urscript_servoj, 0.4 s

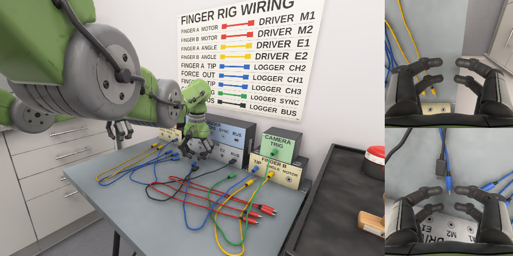R joints -22 38 18 37 142 114 52, 609 17 21, -1 0 -100, -38 92 0, 20, tips 18 -18 131, 18 18 131, -18 17 131, -18 -18 130. L joints 16 -18 67 61 125 141 18, 465 311 61, 0 0 -100, 1 100 0, 21, tips 18 18 131, 18 -19 130, -18 -18 131, -18 18 131. Torso joints 722. Base. Camera 86 -402 370, 73 61 -32, 65 -76 1
servoj([-0.3858, 0.6701, 0.3149, 0.6383, 2.4826, 1.9947, 0.9067]) # right
rq_move(215) # right
set_thumb([0.018, -0.018, 0.131]) # right
set_index([0.018, 0.018, 0.131]) # right
set_middle([-0.018, 0.017, 0.131]) # right
set_ring([-0.018, -0.018, 0.130]) # right
servoj([0.2853, -0.3074, 1.1608, 1.0586, 2.1823, 2.4641, 0.3210]) # left
rq_move(213) # left
set_thumb([0.018, 0.018, 0.131]) # left
set_index([0.018, -0.019, 0.130]) # left
set_middle([-0.018, -0.018, 0.131]) # left
set_ring([-0.018, 0.018, 0.131]) # left
set_torso([0.722])
set_base([0.000, 0.000, 0.0000])

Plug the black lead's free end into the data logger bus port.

servoj([-0.3896, 0.6568, 0.3184, 0.6509, 2.4837, 1.9861, 0.9068]) # right
set_middle([-0.018, 0.018, 0.131]) # right
set_ring([-0.018, -0.019, 0.131]) # right
rq_move(212) # left
set_index([0.018, -0.018, 0.130]) # left
